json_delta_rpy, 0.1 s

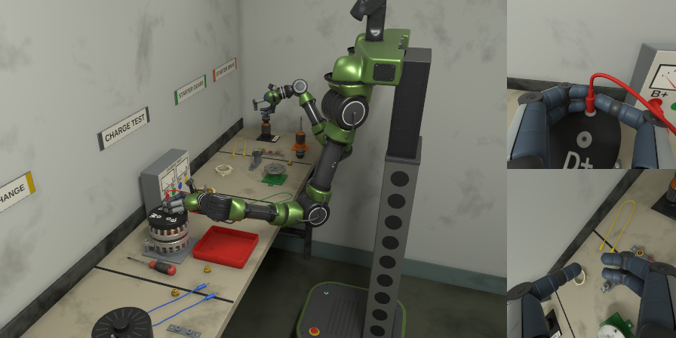R 581 -329 259, 71 -7 -70, -52 -72 -46, 25, tips 0 -22 130, 12 21 131, -12 21 131. L 649 461 173, 97 17 -16, 15 -98 -9, 5, tips 0 11 127, 12 -10 129, -12 -12 131. Base. Camera -121 1607 964, 32 -84 -44, -94 -35 -2

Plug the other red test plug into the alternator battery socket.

{"left": {"position": {"x": -0.8, "y": -0.4, "z": 0.5}, "grip": 0.00}}
